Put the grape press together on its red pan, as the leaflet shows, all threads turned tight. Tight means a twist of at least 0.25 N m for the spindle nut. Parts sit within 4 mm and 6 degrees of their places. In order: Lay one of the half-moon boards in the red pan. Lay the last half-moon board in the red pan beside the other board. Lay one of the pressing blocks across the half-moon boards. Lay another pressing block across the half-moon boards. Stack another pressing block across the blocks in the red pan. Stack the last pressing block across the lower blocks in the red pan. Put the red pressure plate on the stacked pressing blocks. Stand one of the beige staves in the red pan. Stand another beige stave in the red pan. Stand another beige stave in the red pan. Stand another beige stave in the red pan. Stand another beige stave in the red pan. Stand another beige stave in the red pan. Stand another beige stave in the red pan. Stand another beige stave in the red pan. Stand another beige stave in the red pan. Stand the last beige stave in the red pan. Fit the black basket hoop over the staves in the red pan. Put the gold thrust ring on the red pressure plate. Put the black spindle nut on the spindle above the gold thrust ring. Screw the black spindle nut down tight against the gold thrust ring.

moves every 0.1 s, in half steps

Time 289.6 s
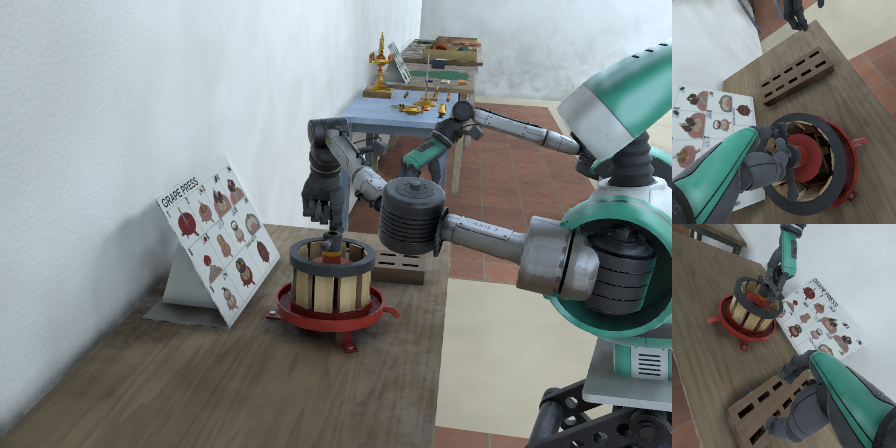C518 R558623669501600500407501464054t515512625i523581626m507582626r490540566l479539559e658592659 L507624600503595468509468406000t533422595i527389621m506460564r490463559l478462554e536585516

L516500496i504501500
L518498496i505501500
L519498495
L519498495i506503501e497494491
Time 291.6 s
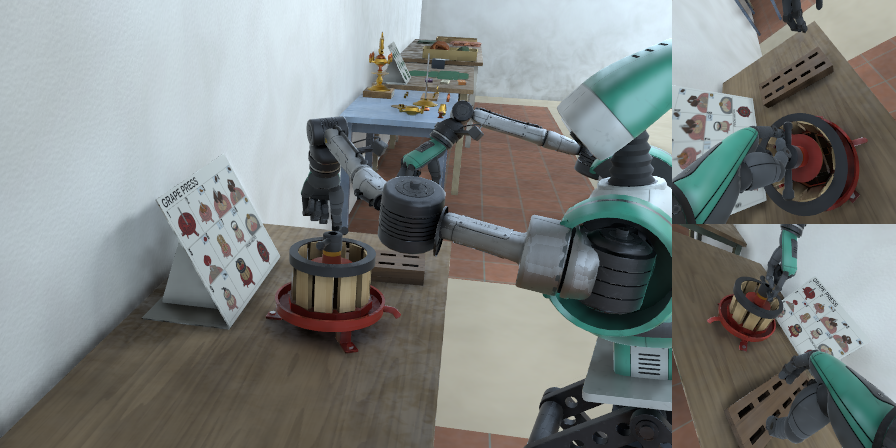C518 R558624669501600500407501464054t515512625i523581626m507582626r490540566l479539559e658592659 L506624600502595469507469405000t533422595i534395623m506460564r490463559l478462554e536585516

L487464494i500507502
L492450495i499505501
L494438496i498497499
L501442480i496491498
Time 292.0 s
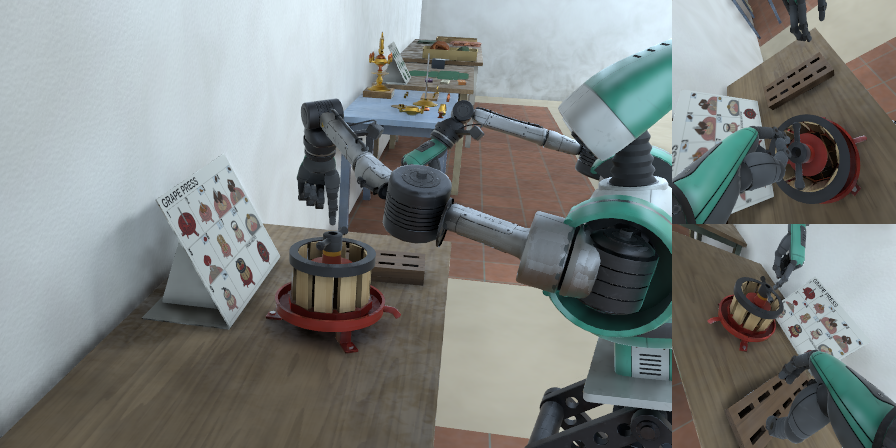C518 R558623668501600500407501464054t515512625i523581626m507582626r490540566l479539559e658592659 L504616599502595469506469405000t533422595i534402625m506460564r490463559l478462554e538580519

L509458454i496490497
L516466420i496493498e466492406
L521462394499500498500e469488384
L526458378e475494379
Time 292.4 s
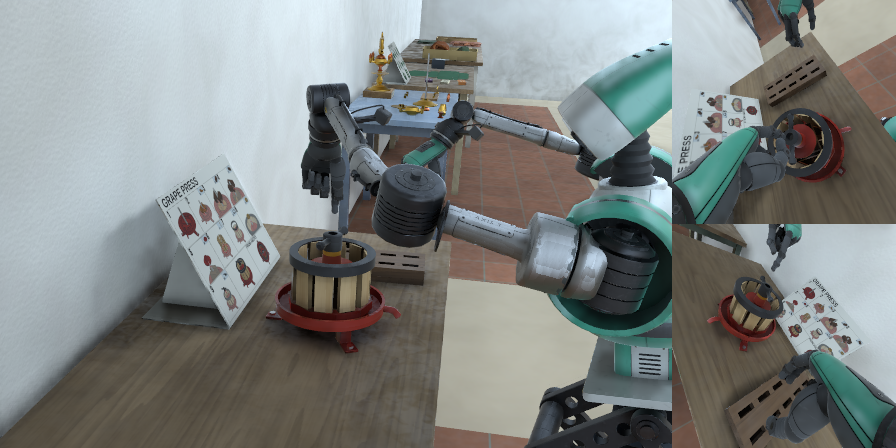C518 R558624669501600500407501464054t515512625i523581626m507582626r490540566l479539559e658592659 L506607587501595469506469405000t533422595i529391622m506460564r490463559l478462554e533578502

L527456375e487500381
L528460384e496500395
L525466393e503500409
L519478412e507504425
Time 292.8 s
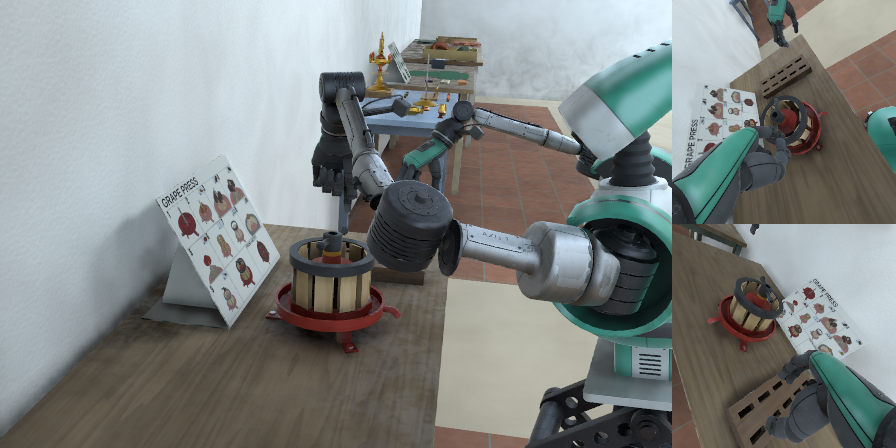C518 R558623669501600500407501464054t515512625i523581626m507582626r490540566l479539559e658592659 L512598562501595469506469405000t533422595i528390621m506460564r490463559l478462554e532578478

L514488433e509504442
L509498461
L503498484
L501500497
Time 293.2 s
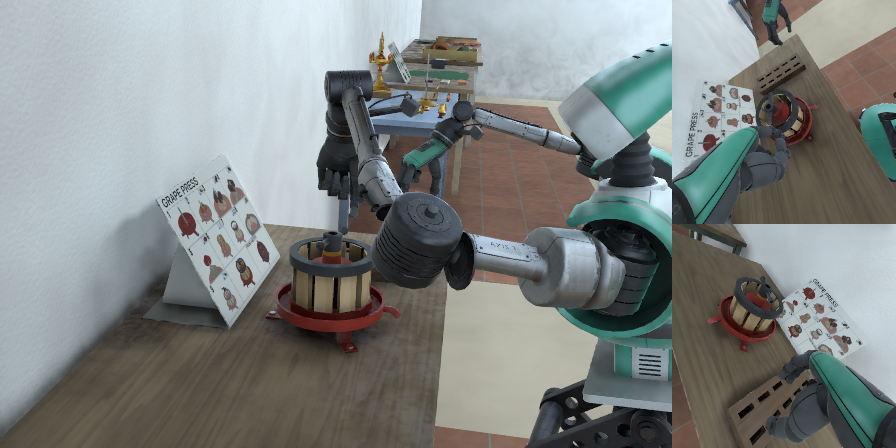C518 R558623668501600500407501464054t515512625i523581626m507582626r490540566l479539559e658592659 L514596550502595469506469405000t533422595i528390621m506460564r490463559l478462554e533579470

hold
hold
Lt500503504m500500502
Lt498520518i497502501m500501517r500502505l501501502
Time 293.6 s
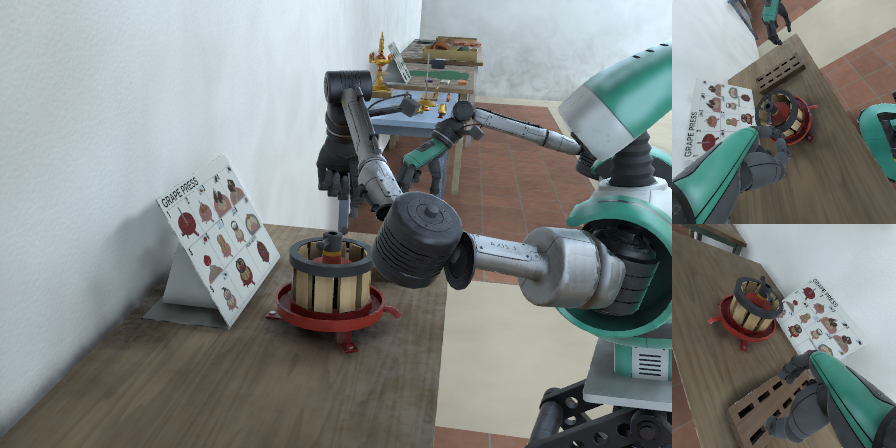C518 R558623669501600500407501464054t515512625i523581626m507582626r490540566l479539559e658592659 L514596550502595469506469405000t533424597i528390621m506460565r490463559l478462554e533579470

Lt491554531i495503502m499484546r499498536l502504518
Lt488578524i494504502m499456556r497466560l499489545
Lt487560512i495503502m499437541r497438555l493453550
Lt489541498m499450515r498435526l493433528
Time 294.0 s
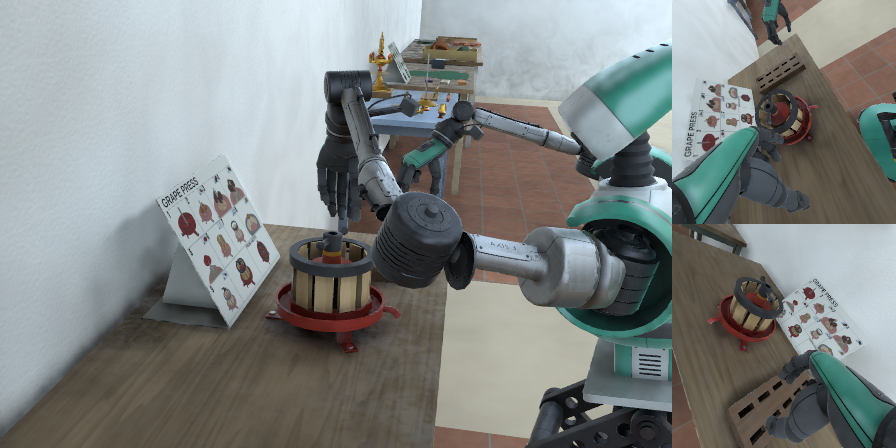C518 R558623669501600500407501464054t515512625i523581626m507582626r490540566l479539559e658592659 L514596550502595469506469405081t520498627i521393624m505410626r487420624l475437608e533579470

Lt493519496m499474501l496446502
Lm500490499r500483497l500478495
Ll500493497
hold
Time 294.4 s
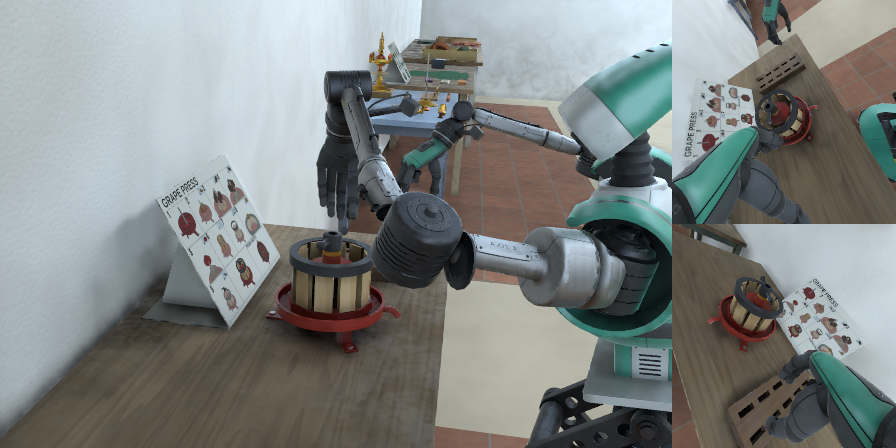C518 R558623669501600500407501464054t515512625i523581626m507582626r490540566l479539559e658592659 L514596550502595469506469405096t515512623i521394624m504394625r487394622l473399604e533579470

Ll499497499
hold
Ll500498499
hold
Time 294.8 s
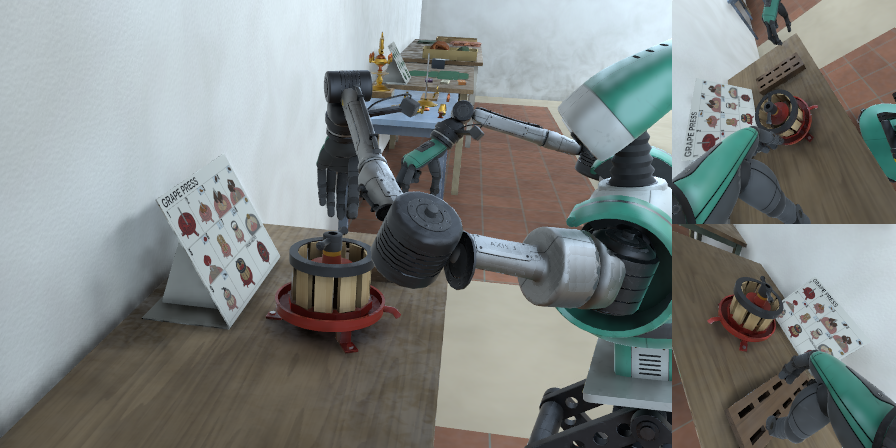C518 R558623669501600500407501464054t515512625i523581626m507582626r490540566l479539559e658592659 L514596550502595469506469405096t515512623i521394624m504394625r487393622l472396602e533579470

hold
hold
hold
hold
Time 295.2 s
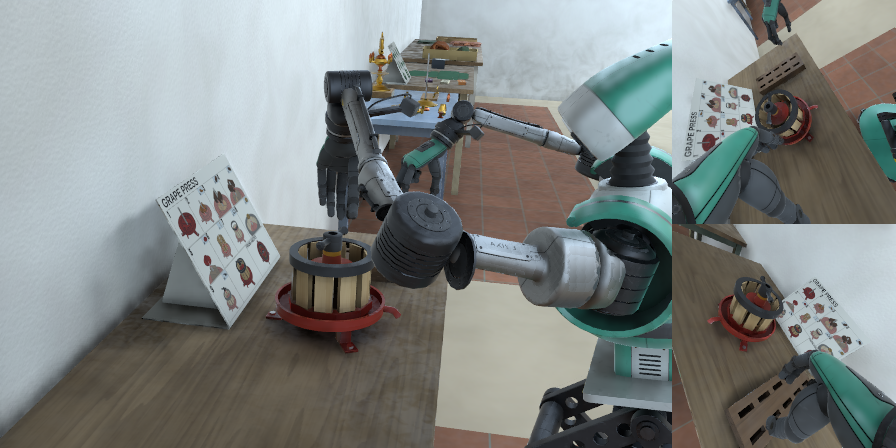C518 R558623669501600500407501464054t515512625i523581626m507582626r490540566l479539559e658592659 L514596550502595469506469405096t515512623i521394624m504394625r487393622l472396602e533579470

done
